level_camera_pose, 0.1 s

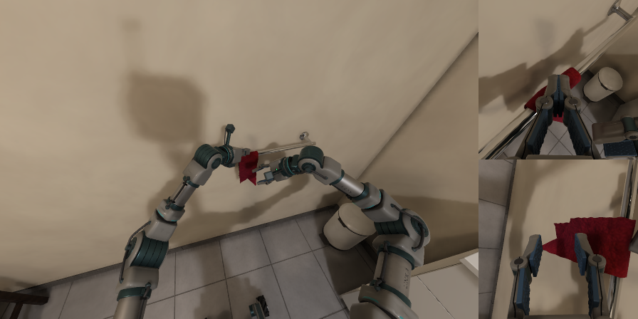R 79 495 410, -63 72 30, -38 -62 68, 40. L 29 444 502, 57 48 67, 81 -22 -54, 0. Base. Head -17 44. Camera 777, 0 70 71, 100 0 0
R520624353437572530462438568040 L507611376557548567581478446000 B500500500 E500500

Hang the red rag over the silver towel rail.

R525623343437572530461438569040 L507612376557548567581478446000
